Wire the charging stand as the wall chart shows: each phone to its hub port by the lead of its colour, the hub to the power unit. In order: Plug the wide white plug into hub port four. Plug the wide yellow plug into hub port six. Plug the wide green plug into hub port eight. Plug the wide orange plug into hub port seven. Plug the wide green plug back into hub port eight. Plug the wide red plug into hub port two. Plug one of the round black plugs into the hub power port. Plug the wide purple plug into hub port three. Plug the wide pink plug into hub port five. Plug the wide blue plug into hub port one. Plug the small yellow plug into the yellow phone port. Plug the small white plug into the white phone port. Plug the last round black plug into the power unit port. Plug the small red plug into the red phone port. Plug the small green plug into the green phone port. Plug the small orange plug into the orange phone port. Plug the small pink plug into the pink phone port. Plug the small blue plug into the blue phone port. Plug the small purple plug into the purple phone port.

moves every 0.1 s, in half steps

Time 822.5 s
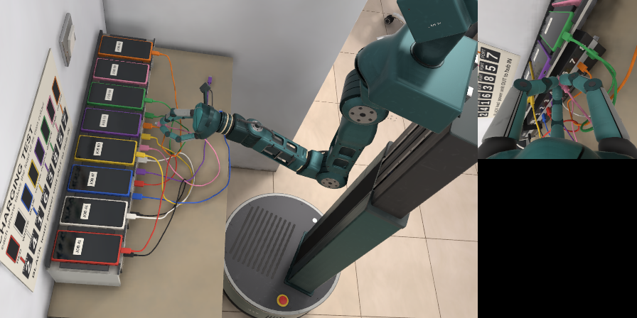C560 R490776423407536505536593498006t500494649i511507652m488507651e613782400

R478546498498494499500
R478542500
R478538500
R480530501
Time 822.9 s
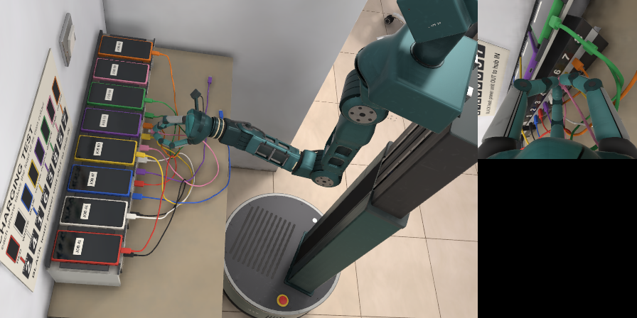C560 R485785423407537503537593499006t500494649i511507652m488507651e609782401

R481524500
R486520500
R490516501
hold
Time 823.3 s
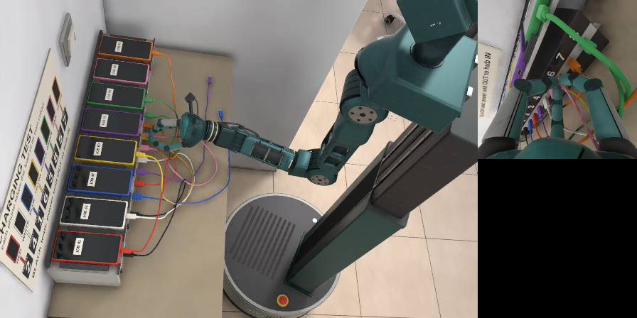C560 R482790423407537503537593499006t500494649i511507652m488507651e606782402

hold
hold
hold
hold
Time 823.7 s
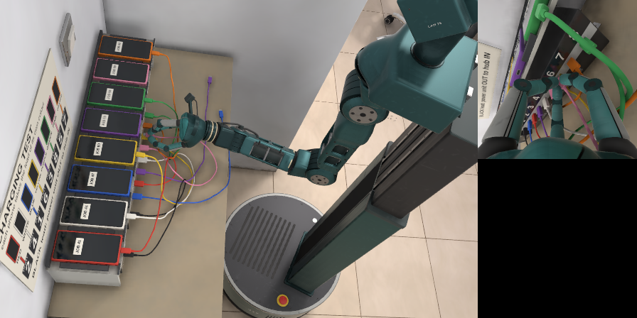C560 R482790423407537503537593499006t500494649i511507652m488507651e606782402

R500502500t500499501
Rt500496502i496497498m505497498
Rt500493503i501500500m501500500
R498502499t500492503i502501501m499501501
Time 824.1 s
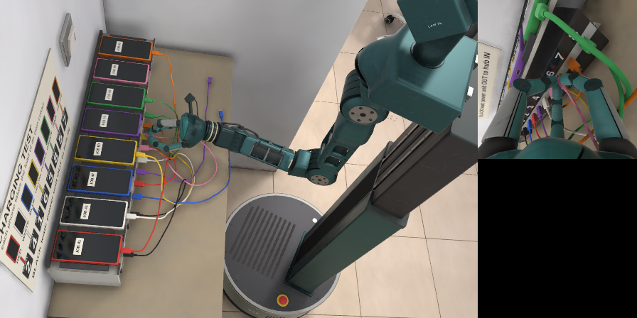C560 R482790423407537503537593499009t500490650i512507652m487507652e606782402

hold
R500502500
R500502500
hold
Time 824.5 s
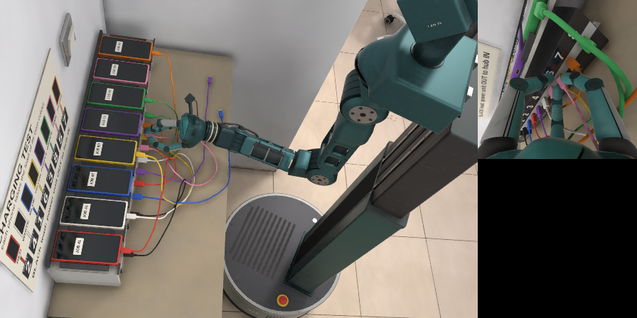C560 R482790423407537503537593499014t500485652i514508653m487508652e606782402

R498504499
hold
R500504500
hold
